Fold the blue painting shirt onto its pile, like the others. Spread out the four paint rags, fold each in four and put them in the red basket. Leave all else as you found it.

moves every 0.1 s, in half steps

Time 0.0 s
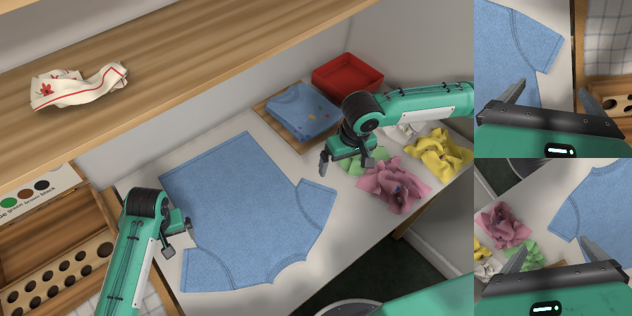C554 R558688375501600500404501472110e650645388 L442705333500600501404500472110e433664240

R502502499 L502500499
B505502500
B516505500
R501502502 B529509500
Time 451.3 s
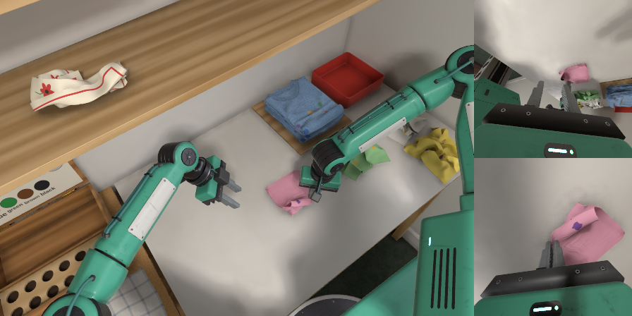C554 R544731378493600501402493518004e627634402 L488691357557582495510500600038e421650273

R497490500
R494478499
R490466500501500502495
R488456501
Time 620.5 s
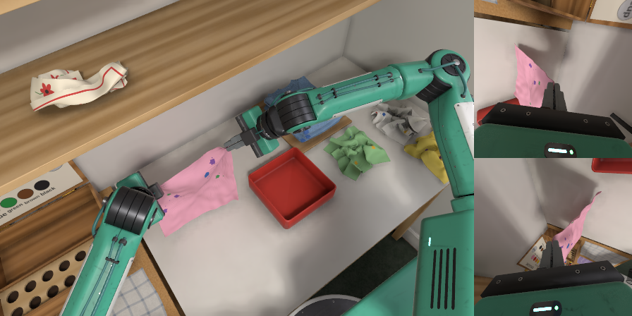C554 R482668382427567513545562435002e611637403 L435668350483577561456438565002e414660235

hold
hold
hold
hold
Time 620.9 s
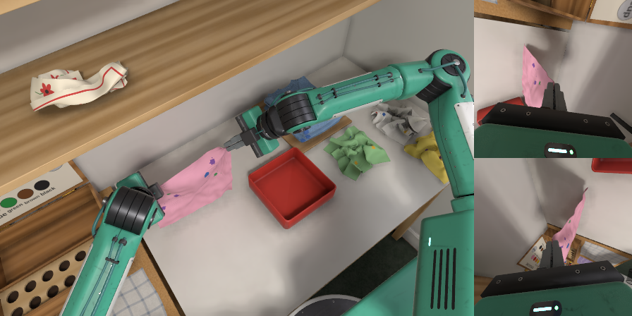C554 R482668382427567513545562435002e611637403 L435668350483577561455438565002e414660235

hold
hold
hold
hold
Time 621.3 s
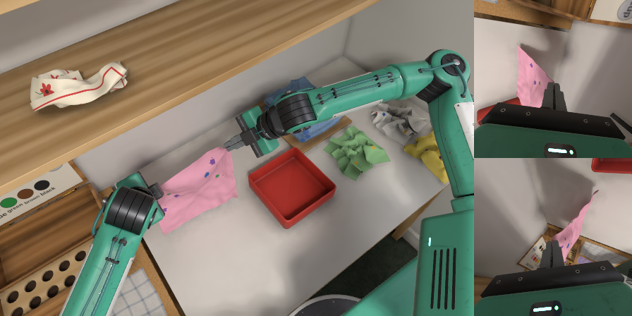C554 R482668382427567513545562435002e611637403 L435668350483577561455438565002e414660235

hold
hold
hold
hold
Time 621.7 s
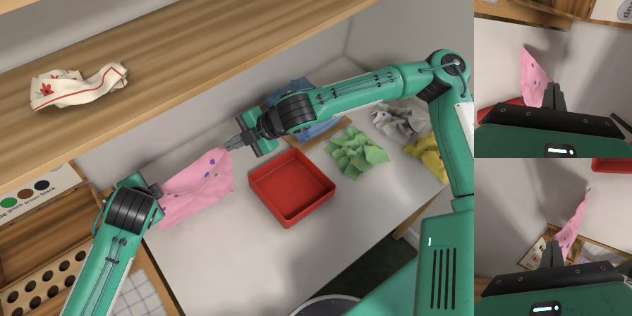C554 R482668382427567513545562435002e611637403 L435668350483577561455438565002e414660235

hold
hold
hold
hold
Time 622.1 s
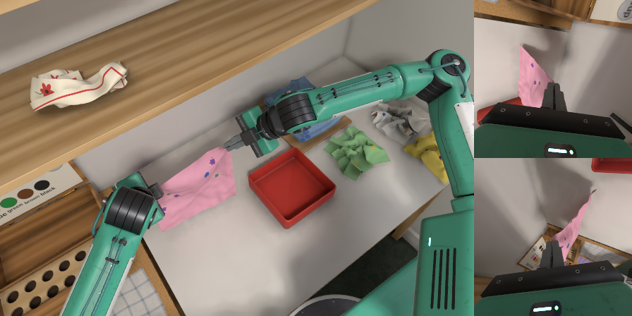C554 R482668382427567513545562435002e611637403 L435668350483577561455438565002e414660235

hold
hold
hold
hold
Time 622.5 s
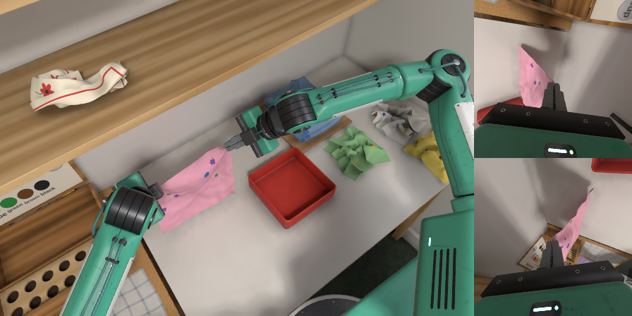C554 R482668382427567513545562435002e611637403 L435668350483577561455438565002e414660235

hold
hold
R509508491497500500500 L509506489499500498500
R519516482495500496500 L514512478495500496500e502492489
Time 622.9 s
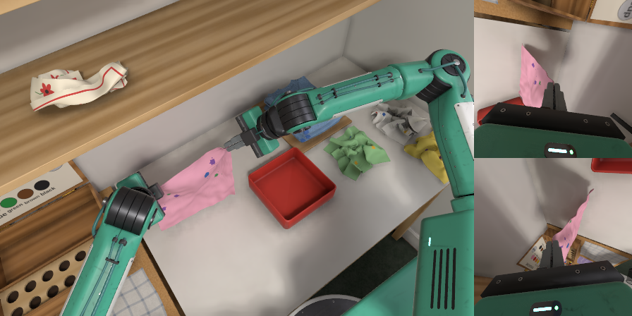C554 R482668382427567513545561435002e611637403 L435668350483577561455439565002e414660235

R527524469490500493500 L523520467490500493500
R533532460486500490500 L530526459487502492500
R535540456486500490500e507506503 L533536452486500490500
R537544452486500490500e506504501 L536542450485500489500
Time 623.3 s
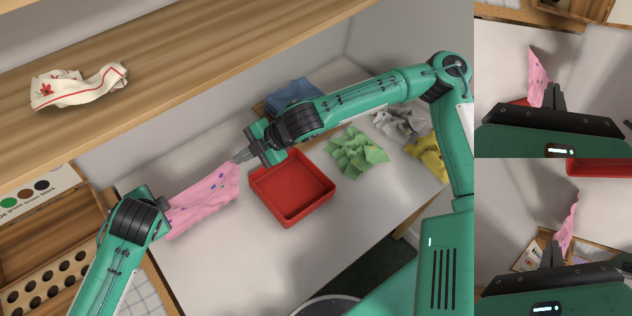C554 R488675374431572506548552430002e613638403 L440674341488583554452447570002e415660230

R536544450486500490500 L536544450485500489500
R537546449486500488500 L536544450486500490500
R537544452486500488500 L537544452486500490500
R537542452487500489500 L537544449486500490500
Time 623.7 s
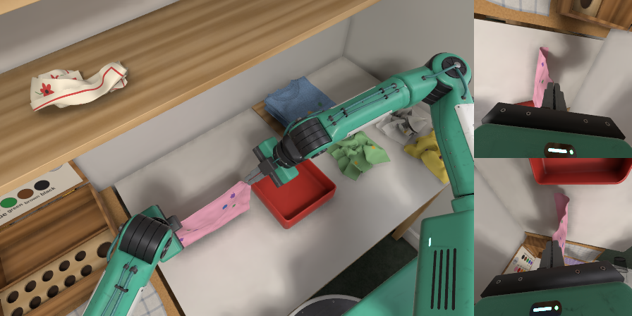C554 R495684363437578499552541425002e614640404 L447683331494589545448458575002e415663224

R537544449489502488500 L537542449486502490500
R537544449488502486500e493502500 L536542450486500490500
R535544449489500488500e493502500 L536544450486500490500
R534544451489500488500 L536544450487500492500
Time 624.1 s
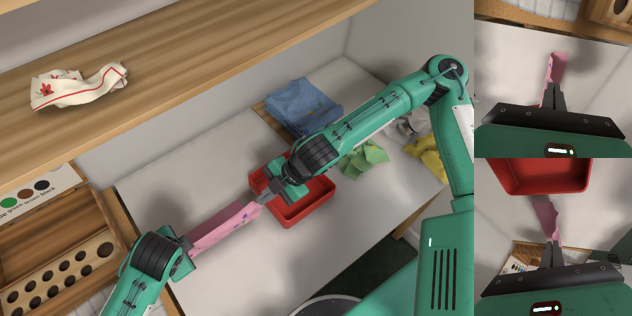C554 R502693353444583493554530421002e613642404 L455692320501593536446470579002e416665219

R537546452489500488500 L537544452487500492500
R535546453490500490500 L535544453487500492500
R534544454490500490500 L532542455487500492500
R530540459490502490500 L530540459490500493500
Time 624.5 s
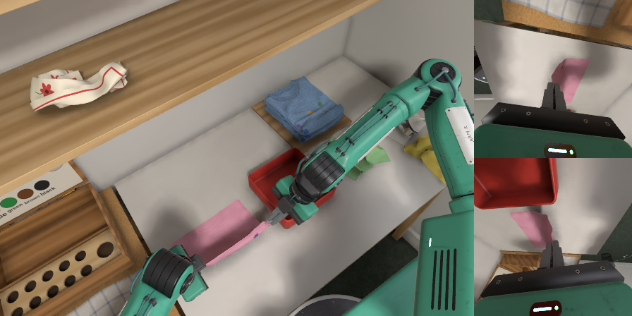C554 R509702343451586487556520419002e611645405 L462701310506596528444480581002e418667213

R524532468493502493500 L526532467491500494500
R518524477494500495500 L518522477
R511512487 L509512489496500498500
R505504497
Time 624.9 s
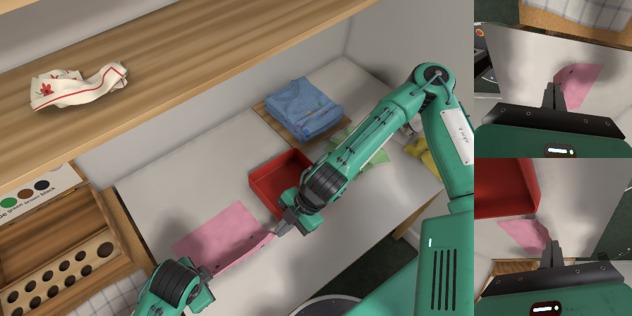C554 R513707338455587483556514418002e609648405 L465706305509597523444485581002e419668210

hold
hold
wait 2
R500502500
hold
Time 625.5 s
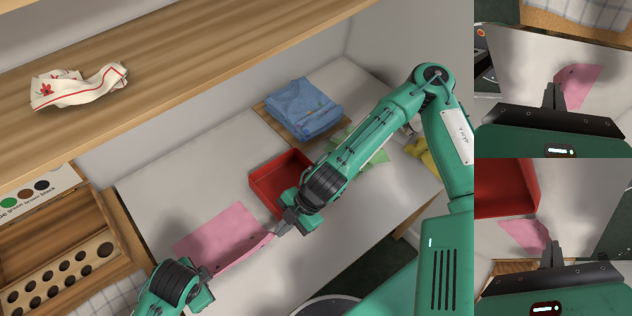C554 R513707338455587483556514418002e609648405 L465706305509597523444486582002e419668210

hold
hold
R500500503496502498500e500490497 L500500503496500498500
R493498507491504494500e499494498 L493498507491500494500
R486496515485506489500e496506501 L486496515485500489500
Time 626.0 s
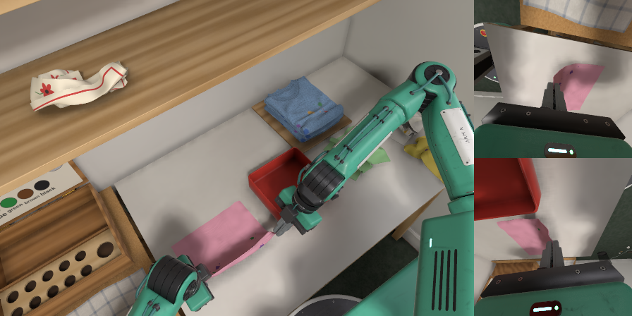C554 R512707338456588481555510417002e609647405 L464706306511597520444489582002e418668212

R482498523481508484500 L481498521481500487500
R478500528480510482500 L477500526478500486500
R476504532480512482500e492510503 L474504528478500486500e488496555
R472510537482512481500e478520501 L470510534479500488500e490496556
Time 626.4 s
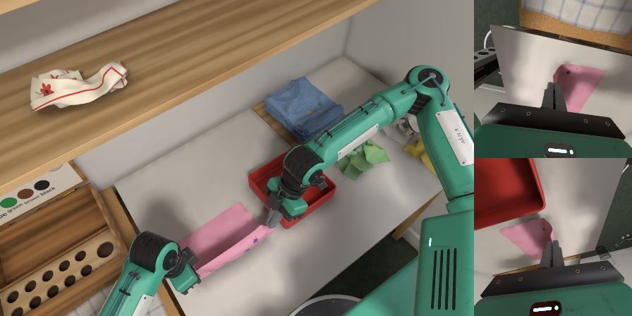C554 R507707344466589471549491413002e607650406 L459706311522598505444508582002e416668222

R469516539483512480500e470524499 L469516536480500489500
R469524539485514479500 L471524538481500491500
R470526541485514479500 L472528540481500491500
R472528540488514479500 L472528537483500490500
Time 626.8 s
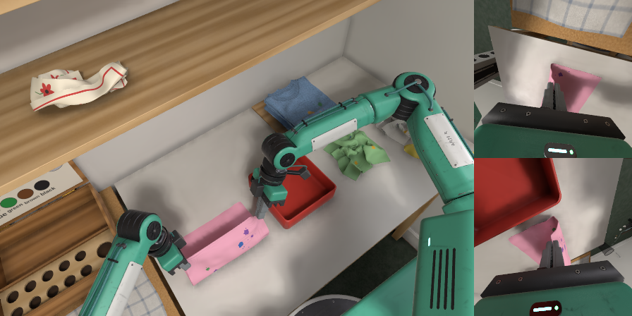C554 R500711353477590463538474411002e600656405 L452710320529595491445524580002e414669235

R473528538489512481500 L472528537482500488500
R475532537491512480500 L474530536481502491500
R477534536491512480500 L477534533481502491500
R477536533491512480500 L479536532481500491500
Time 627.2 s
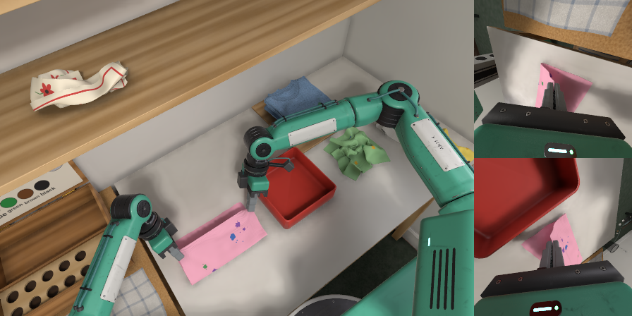C554 R494718361487590458525461411002e592661404 L446717328537590478448540576002e414672247

R480538531489510481500e458520488 L479536529481500491500e506510564
R481538528490508483500 L482538527484502494500e508508563
R484536526492508486500 L486536525485502496500
R489530520495506489500 L488530518488502496500
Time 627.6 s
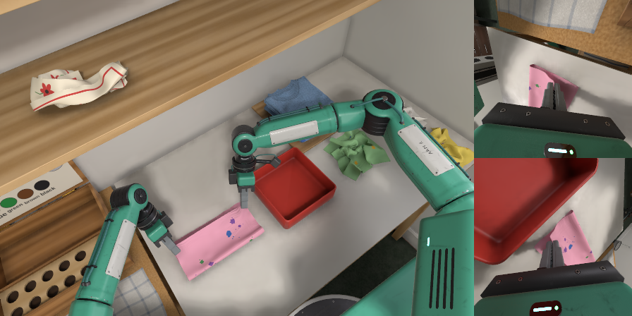C554 R489725368496587452513452413002e585666402 L442725334541584466452552570002e415675259

R494522512496504491500 L494520512492502499500
R498512504 L499510506497500500500
hold
R503500500 L502500499500500500500
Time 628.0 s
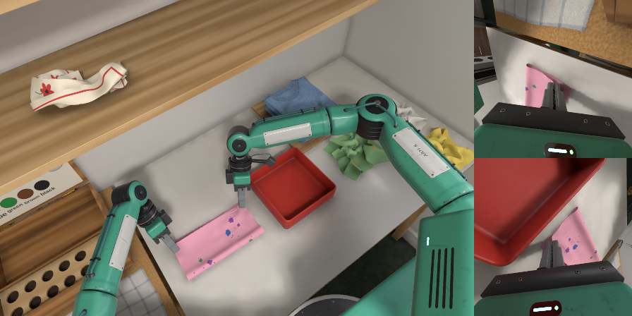C554 R488728369499587450509450414002e582668401 L440727336542583463453555569002e416676263

hold
hold
hold
R502500499500500500510 L503500498500500500510
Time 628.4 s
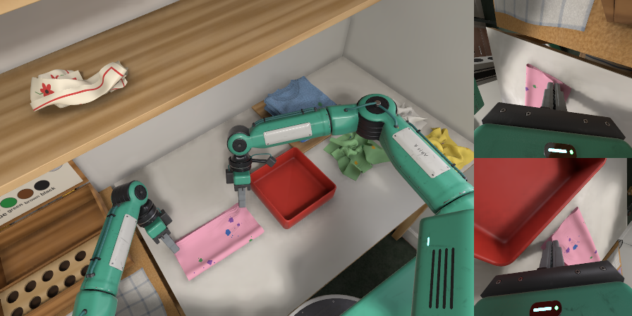C554 R488728369499587450510450414002e582668401 L440727336542582463453555569002e416676263

R502500499500500500506 L502500499500500500506
R503498500500500500506 L501498502500500500510
R502494506 L498494504
R502476516500500500521 L491478511500500500516e503480518
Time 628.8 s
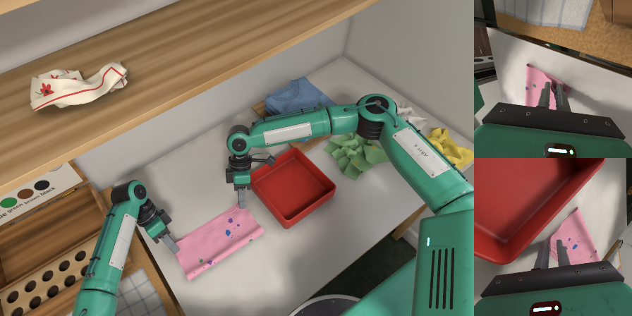C554 R488728370499587450509450414017e582668401 L440727336542582462453555569012e416676263

R502452528 L481456521e504454527
R504440529500500500507 L477444523500502500522e504448529
R505446521501502502500e496482501 L483448514503504500500e505456521
R503462510506508501500e504472499 L492462506507512500500e502460513
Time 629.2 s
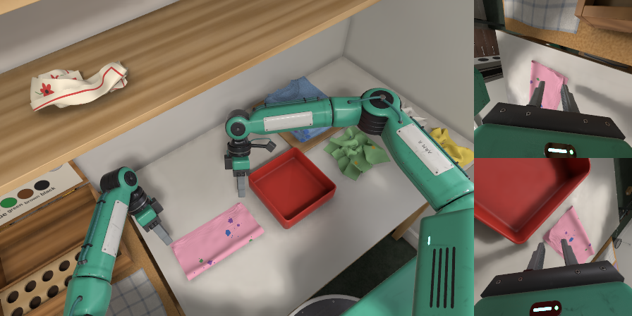C554 R488716375498587450509451414034e583663401 L436717340542582462454555570034e417667267

R504486502509516499500e507470500 L497480500512522499500e502464506
R502496499510520497500 L501492502513528498500e504474509
R502498499513522498500 L504496502513528498500
R501498494513522498500 L504498502513528498500
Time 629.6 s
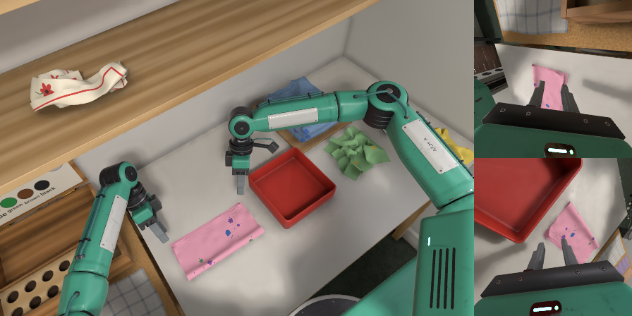C554 R488714376493590458496458410034e585656401 L435714341537585463469549581034e417661268

R501500492513520498500 L504498502515528497500
R502500489513520498503 L507498503515530497503
R502500489512522499500 L508498504516530498500
R501500484512522499500 L509498506514528500500
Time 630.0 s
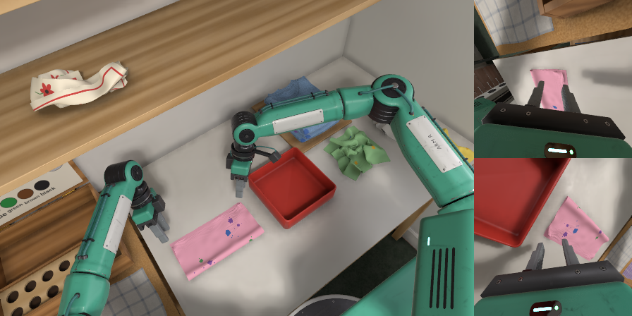C554 R488714374489594468481466408037e587651401 L436713342530589465489540591037e417662267

R503500483513522498500 L510498507513528498500
R504500478513520498500 L513498508515530497500
R503500473512520499500e492464489 L514500510515528497500e502494503
R504502470512522499500 L517500510516528498500
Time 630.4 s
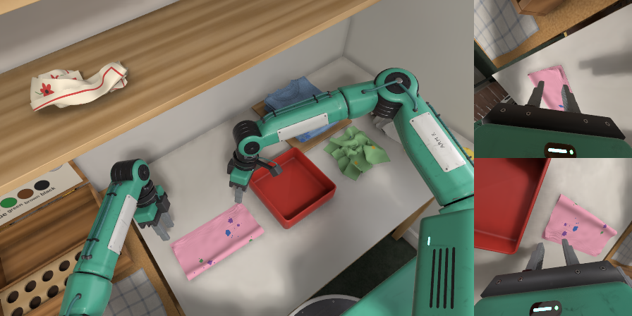C554 R488714370486597479467475409037e586645399 L438713343525592469509530595037e417662267

R502500469513522498500 L517498510514528500500
R502500464513520498500 L520498511513530498500
R502500462513520498500 L521500512515530497500
R503502456513522498500 L522500514515528497503
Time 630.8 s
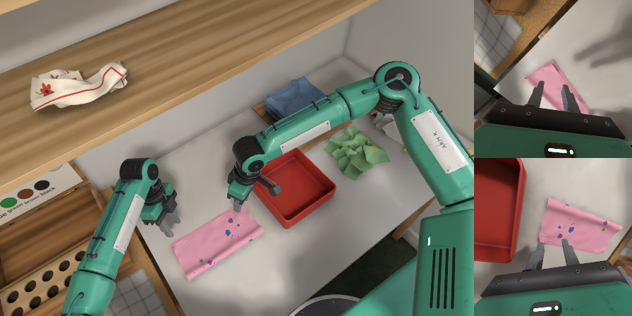C554 R488714362485598491452485413037e582637395 L441712346520594474531519593037e417662268

R504500453512522499500 L525500514515528497500
R505502448510520497503e466460465 L529500516515528497500
R504500443512520496500 L530502518514528500500
R502500440513520498500 L530502518514528500500
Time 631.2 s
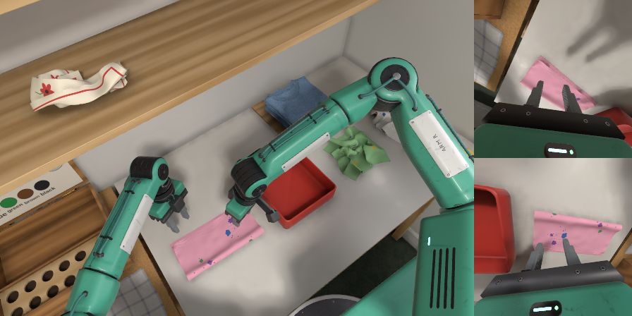C554 R488714353486599501440492420040e575628388 L446712349518596480547510588040e418663269

R502502440512520499500 L530500515513526498500e504496512
R504502446509516499500 L528500515512522496500
R504500458507512500500 L522500511509518499500
R503500473504508499500 L515502507504510499500
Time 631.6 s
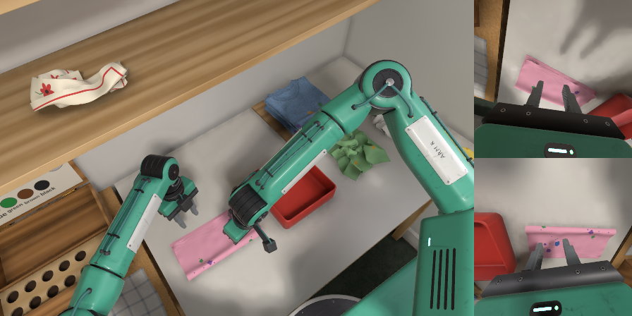C554 R488714340487599512430499429040e567622379 L452713353516598486564501577040e418662271

L510500503503504500500
hold
hold
L502500499
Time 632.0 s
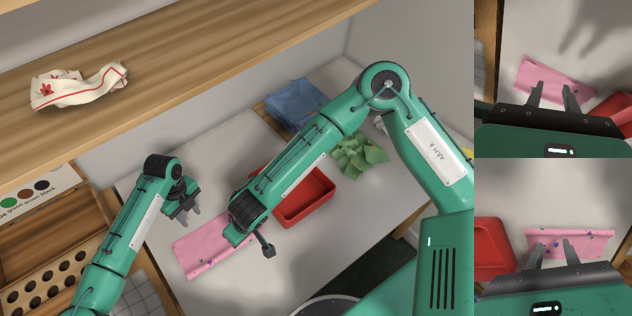C554 R488714339488599512429500430040e566621378 L453712353515598487565500576040e418663271

hold
R500502497
R492506496500502500500 L508506501500504500500
R484510494500506500500 L516512506501508502500
R474518491500510500500 L523520508505512504500
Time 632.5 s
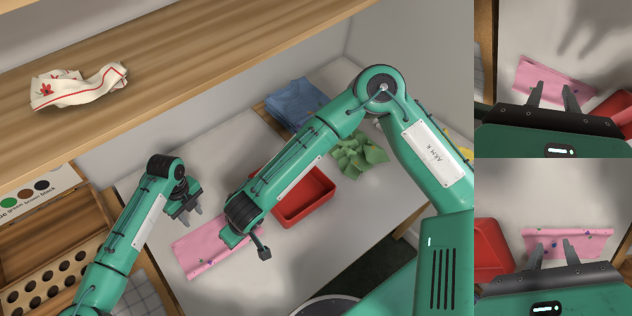C554 R486714338488599513427500431040e564622377 L454714354515598487567500574040e418663272

R468526489500512500500 L530528511506516505500
R465532488501512502500e461518476 L530534511506520505500
R469536490501514502500e461520476 L527536510506520505500
R474540491500516500500e467522481 L520540508506520505500
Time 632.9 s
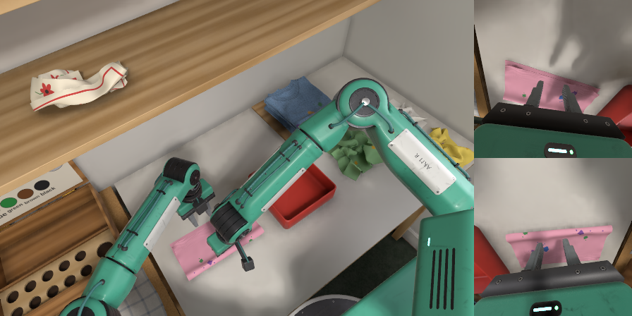C554 R478722336490598514420500440040e556626373 L460721356509599490578499563040e419666275

R483542493500514500500 L516542506506520505500
R490540497500512500500 L510542503506518505500
R497538500501508502500 L504536502503512505500e501508504
R502532499 L503532500501506502500e501504504
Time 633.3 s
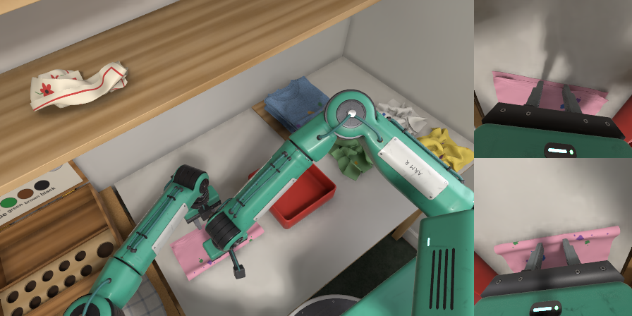C554 R475730335491598515416500446040e551631370 L461730357504600493584500554040e420669277

R503524498 L503524500e503506500
R503512498500500500500
L502506499
R503508500
R503508500498500501495 L502506499500500500495
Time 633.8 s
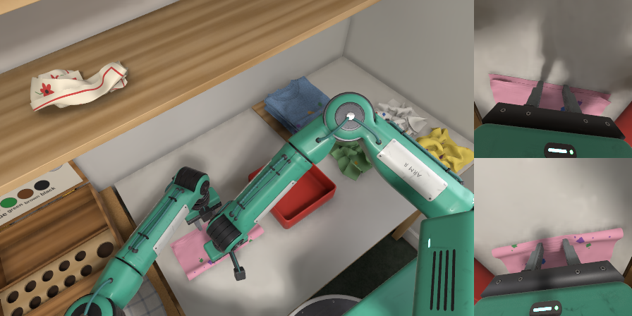C554 R475732335491598515416500446040e550633370 L461731357505600493585500553040e420669277

hold
R502508499500500500497
hold
R502508499500500500497 L502506499500500500495
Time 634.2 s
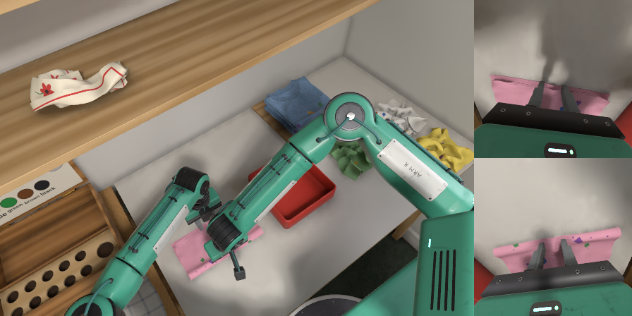C554 R475732335491598515416500447033e550633370 L462731357505600493585500553035e420669277

hold
R502508499500500500494 L502506499500498500495
hold
L502506499500500500497
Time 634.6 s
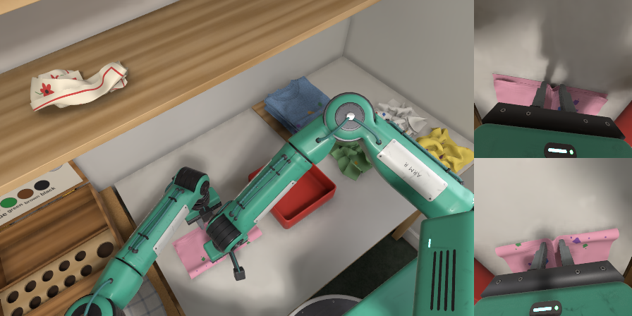C554 R475732335491598515415500447025e550633370 L462731357505600493584500554026e420669277

R503508500498498501495 L502506499498500501494
hold
R504508499500500500497
R502508499500500500494 L502506499500500500495
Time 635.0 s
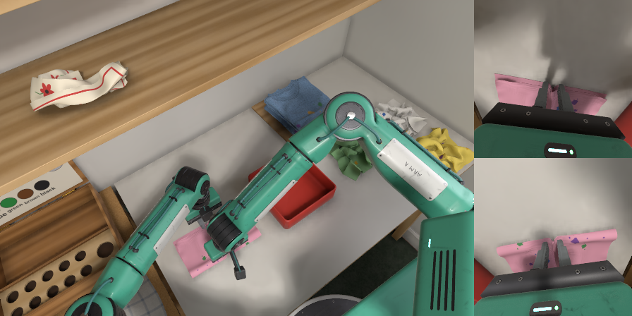C554 R475732335490598515416500446019e550633370 L462731357504600493585500553020e420669277

R502508499
R502508499500500500492 L502506499501500502492
R502506499500500500492 L502506499501500502492
L499506498500500500495
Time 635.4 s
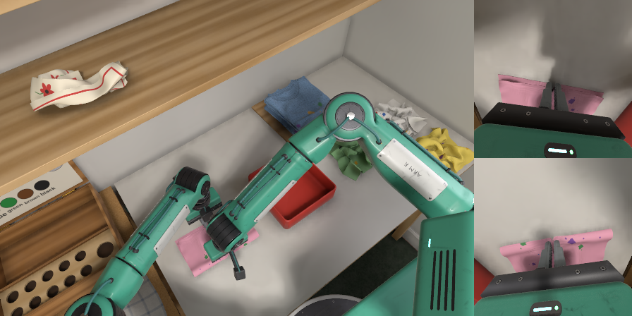C554 R475732335491598515415500447006e550633370 L462731357504600493585500553006e420669277

R504506499500500500495
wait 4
L500504500
R504504499
L500502500
hold
R503502498
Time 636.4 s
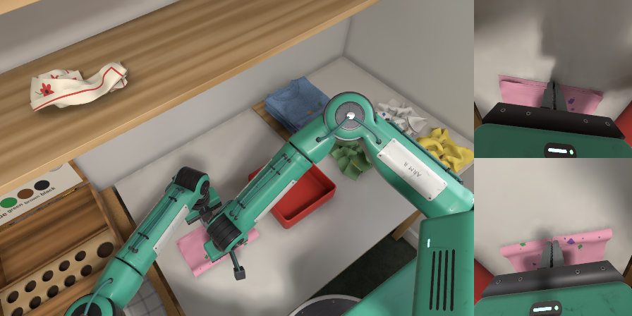C554 R475732335490598515415500447002e550633370 L462731357505600493585500553003e420669277

hold
hold
R504494499 L502492499
R504482499 L502480499
R502466499e510478500 L502464499
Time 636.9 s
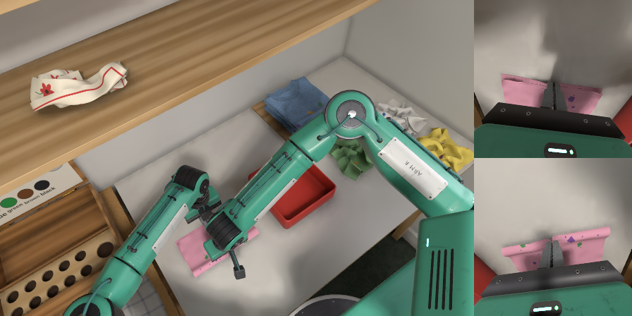C554 R475729335491598515415500447002e551632370 L461728357504600493585500553003e420669277

R502454499e512472499 L502454499
R502444499e516472501 L502446499
R504444499e518474502 L503444500
R503442500500498500500e517474500 L503440500500498500500
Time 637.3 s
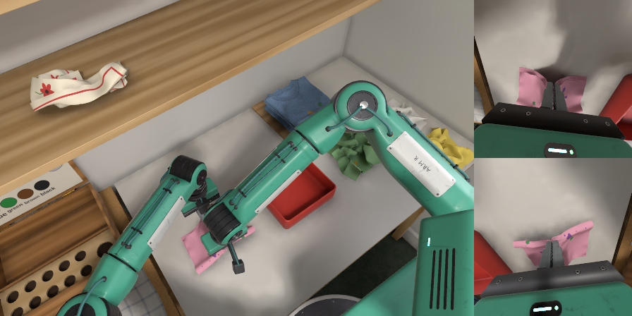C554 R475719335491598515415500447002e554626370 L461718357504600493585500553003e420663276

R503440500e517474500 L503438500
R506440501e518476502 L504440499
R507442503500498500500e521476502 L506442501500498500500
R510444503 L507442503
